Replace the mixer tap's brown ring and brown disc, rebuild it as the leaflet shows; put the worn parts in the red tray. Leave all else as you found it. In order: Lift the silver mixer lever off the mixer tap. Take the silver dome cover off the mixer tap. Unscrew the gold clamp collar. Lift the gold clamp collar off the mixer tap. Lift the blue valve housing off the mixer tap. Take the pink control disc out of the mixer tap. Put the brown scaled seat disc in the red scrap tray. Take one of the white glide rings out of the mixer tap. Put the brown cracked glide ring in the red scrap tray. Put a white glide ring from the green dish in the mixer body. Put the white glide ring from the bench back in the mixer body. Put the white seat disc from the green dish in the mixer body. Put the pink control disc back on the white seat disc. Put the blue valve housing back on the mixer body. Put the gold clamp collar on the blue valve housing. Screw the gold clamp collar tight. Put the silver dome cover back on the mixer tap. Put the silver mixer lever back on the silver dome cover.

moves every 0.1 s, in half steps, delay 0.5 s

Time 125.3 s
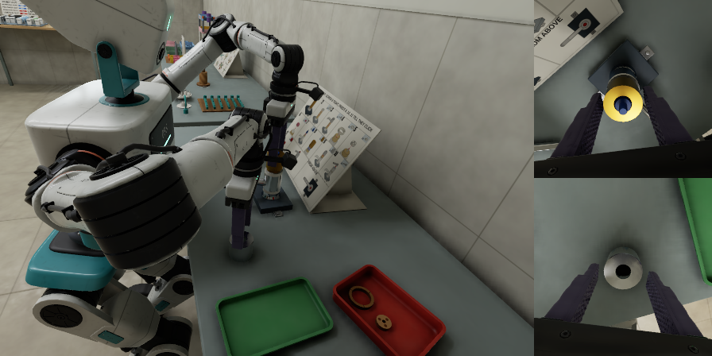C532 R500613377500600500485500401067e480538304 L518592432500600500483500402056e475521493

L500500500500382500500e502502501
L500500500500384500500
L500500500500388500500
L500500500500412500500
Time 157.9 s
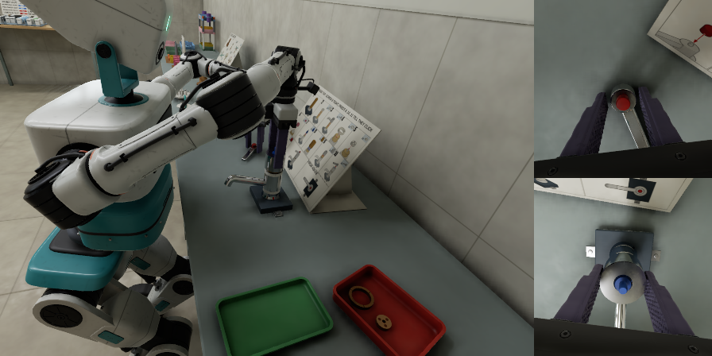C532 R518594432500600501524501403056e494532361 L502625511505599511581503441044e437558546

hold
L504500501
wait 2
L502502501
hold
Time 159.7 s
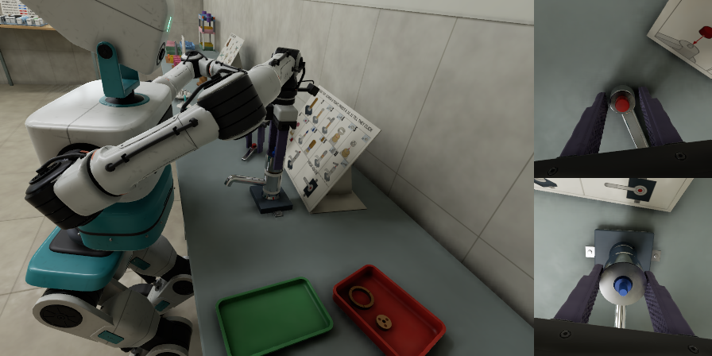C532 R518594432500600500524500403056e494532361 L503625511504599512581503441044e438558546

L500500500500500500460
L500500500500500500460
L500500500500500500460
L500500500
R500488500 L500488500
R500470500 L501474498
R500448500 L503450482498504499500
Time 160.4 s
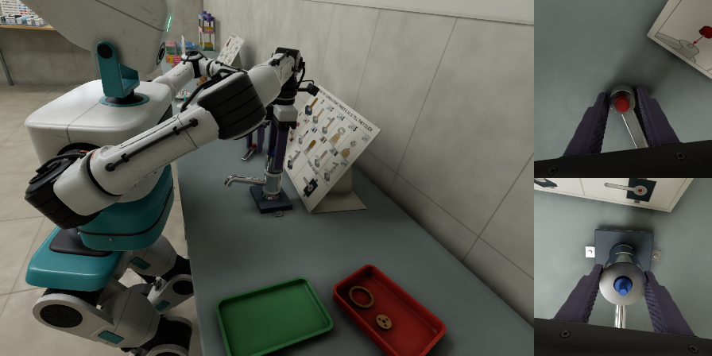C532 R518594432500600500524500403065e494532361 L503625511504599512581504441033e438558546

R500432497 L507430463497510500500
R497428490499498502500 L514422433497522500500
R493434483499496502500e480474500 L519426410496532502500e551436463
R489456457500490500500e487476463 L521430399496536505500e557432455
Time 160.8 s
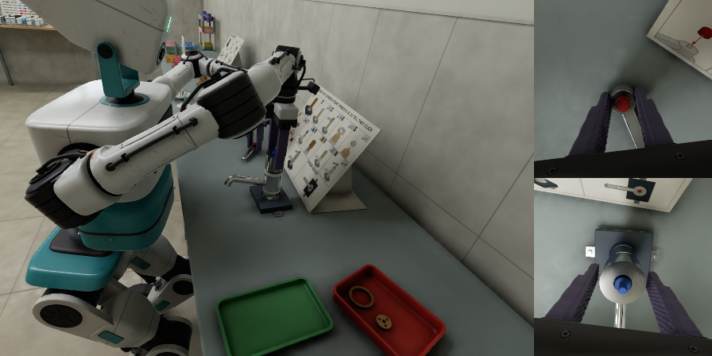C532 R518592432500600500524500403067e493532361 L503623511504599512581504441033e438557546

R480480429500484500500e496484423 L521428396495536504500e558438448
R473498404500480500500e499494396 L522430395495538504500e556444444
R468504390500478500500e496504383 L521430396495538504500e553448437
R467506385500476500500e490512381 L521430396495538504500e552452432
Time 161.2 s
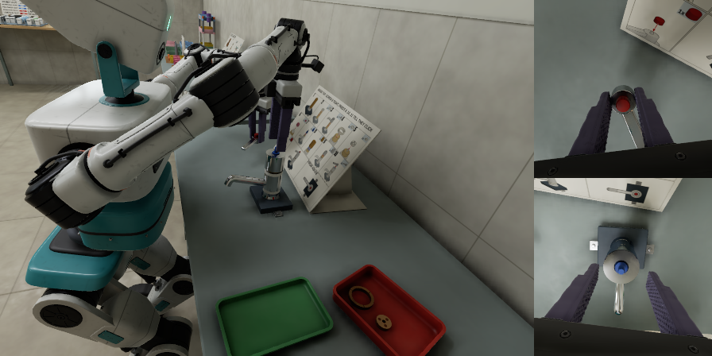C532 R517578431499600500525500403067e491528363 L505608500506599510573502432033e442551543

R467508385499474502500e482516385 L522432395495536504500e551458426
R469508393499478502500 L523442390495536504500e553464417
R472506406499482502500 L522456388496536505500e553472410
R479504430499488502500 L523474390498532503500e550482410
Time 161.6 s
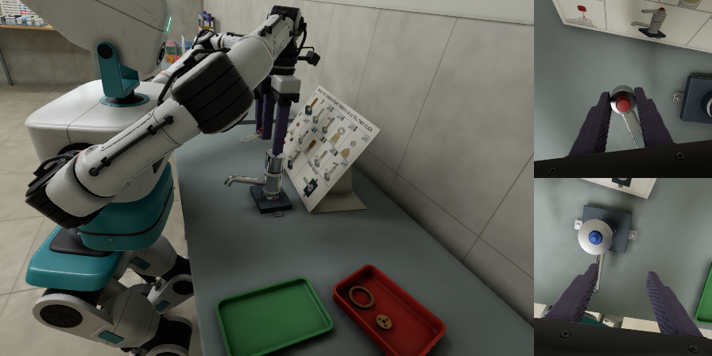C532 R512574414500600500537500407067e489524348 L509593477505600506551502414033e455536531

R487504456 L521492399498524503500e543490417
R494502481 L517502426497512500500
R498500493 L510504453498504499500
L505502479
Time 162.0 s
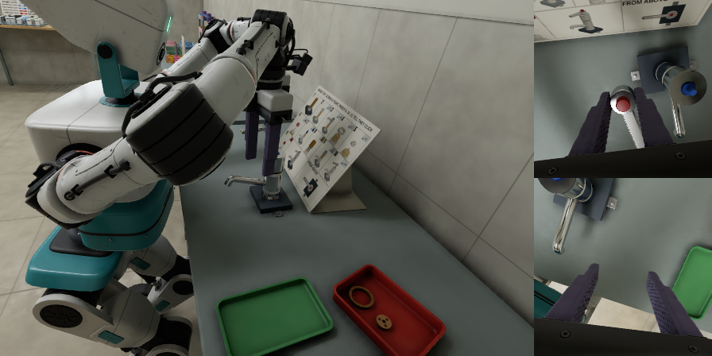C532 R505575390501600501553500415067e484527322 L514579453502600502524501403033e467527514

L502500494
hold
hold
L500500500
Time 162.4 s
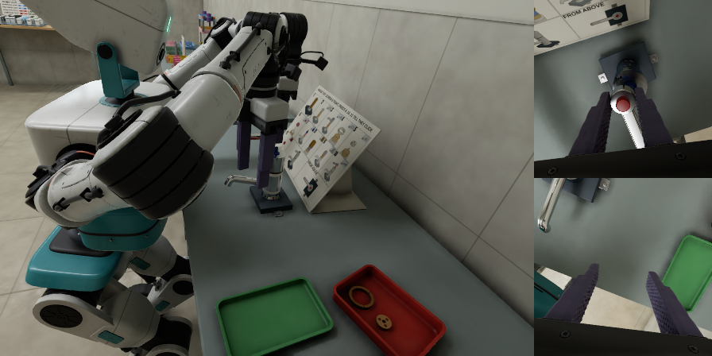C532 R503576382500600501556501417067e481530313 L518577434500600501510501400033e476524496

hold
hold
L498500499
hold
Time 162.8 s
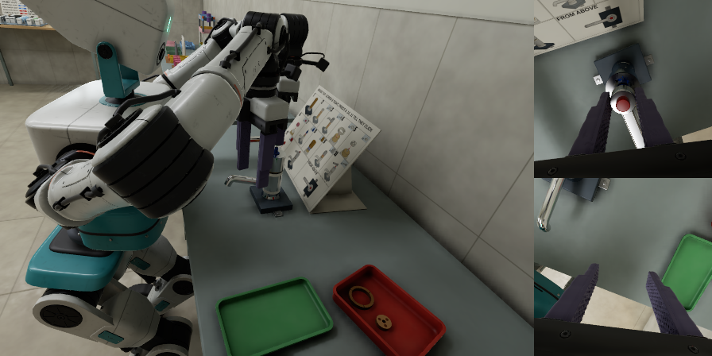C532 R503576381500600500556500417067e481530313 L518577432500600500509500400033e477524493

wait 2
L502508501
L502516501
L500522503499498502500
L499524502
L500526500500498500500
L500524500
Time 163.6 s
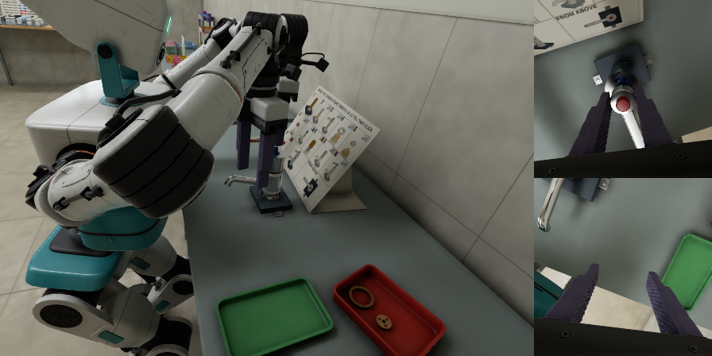C532 R503576382500600500556500417067e481530313 L518577432500600500510500400033e477524493

L500520500
L500522500
L500524500
hold
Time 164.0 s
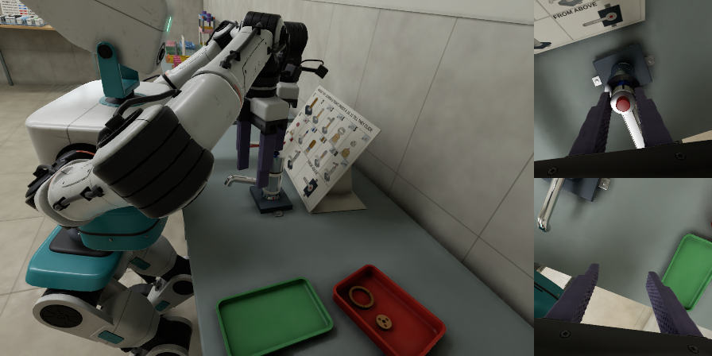C532 R503576382500600500556500417067e481530313 L518582432500600500510500401033e478526495

hold
L500508500
L500496500e496494495
L500494500
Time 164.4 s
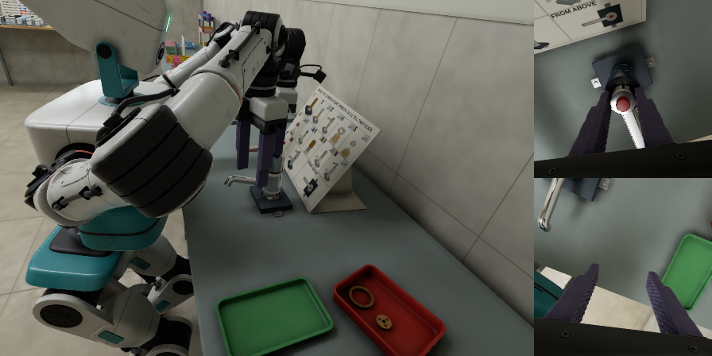C532 R503576382500600500556500417067e481530313 L518584432501600500511500401033e479527496

hold
hold
hold
L500500500
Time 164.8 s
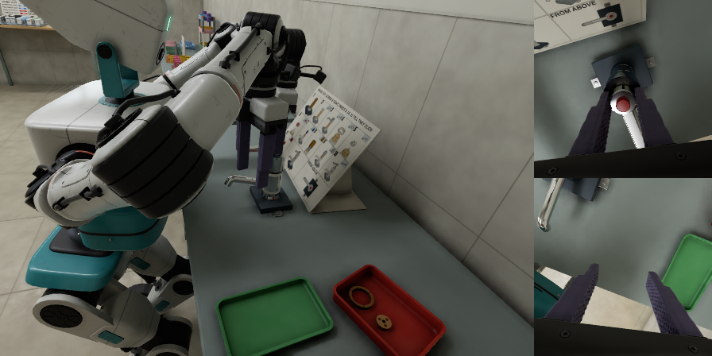C532 R503576381500600500556500417067e481530313 L518584432500600500511500401033e479527496

hold
hold
hold
L500500500500500500511
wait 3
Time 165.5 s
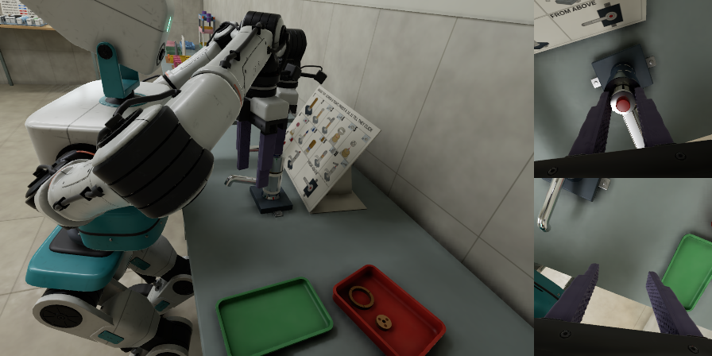C532 R503576382500600500556500417067e481530313 L518584432500600500511500401033e478526495

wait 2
L500498500
L498484499
L498466499
L496444505
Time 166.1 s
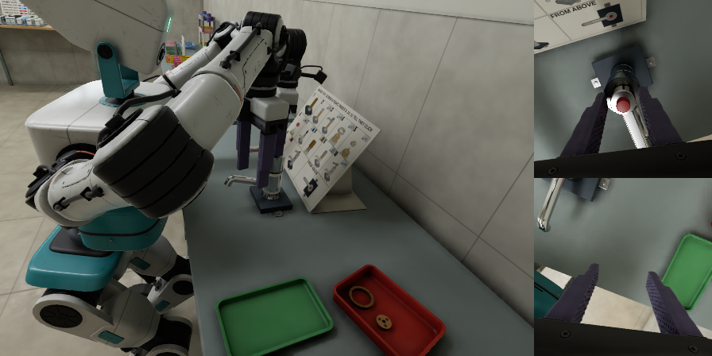C532 R503576382500600500556500417067e481530313 L518584432500600500511500401044e478526495

L493430517
L481444543e471482526
L469470574e461492561
R500500503 L458488595e454506583
L454496600e451516588
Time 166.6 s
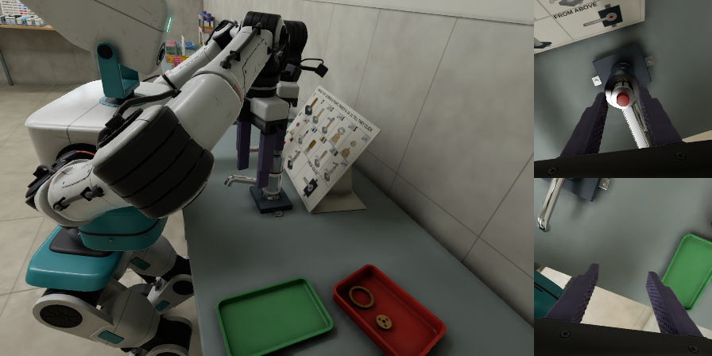C532 R503576381500600500556500417067e481530313 L518579432500600500511500401044e478525494

L465500579e462516566
L478500551
L490500525
L497500508
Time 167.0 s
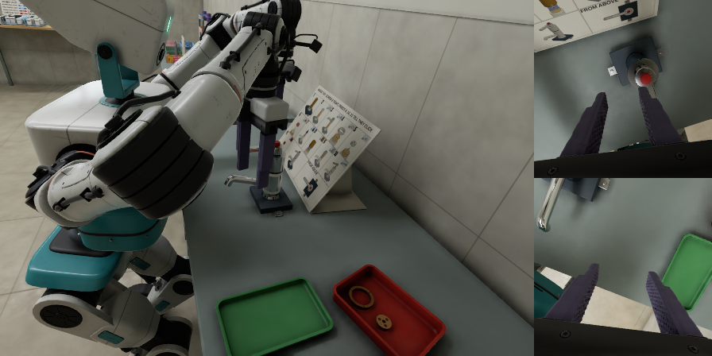C532 R503576381500600501556500417067e481530313 L513569444500600500511500401044e472522501

hold
hold
hold
hold
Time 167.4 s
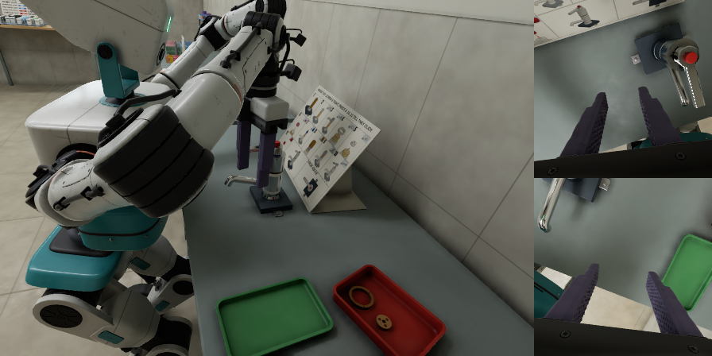C532 R503576382500600501556500417067e481530313 L506568458501600499511499401044e463525516

hold
hold
hold
hold
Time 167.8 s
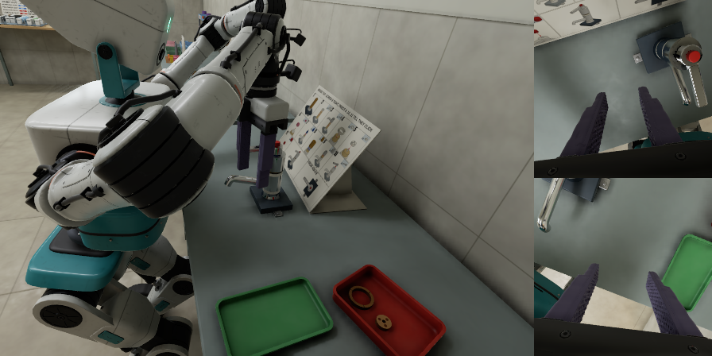C532 R503576382500600500556500417067e481530313 L506568459500600500511500401044e463525516

hold
hold
hold
hold
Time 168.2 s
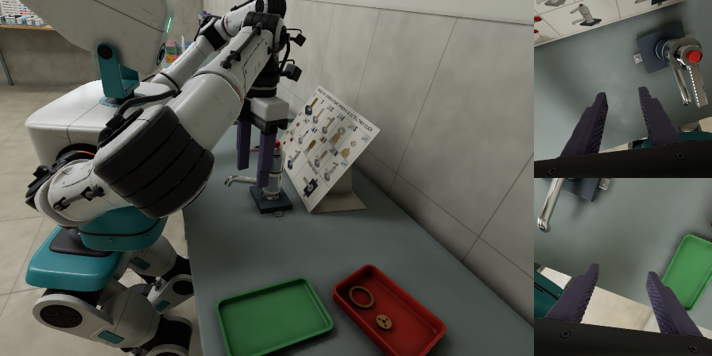C532 R503576382500600500556500417067e481530313 L506568459500600500511500401044e463525516

hold
hold
hold
hold
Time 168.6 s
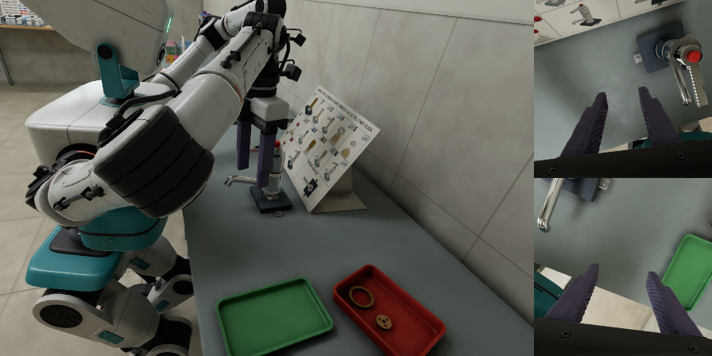C532 R503576382500600500556500417067e481530313 L506568459500600500511500401044e463525516

done
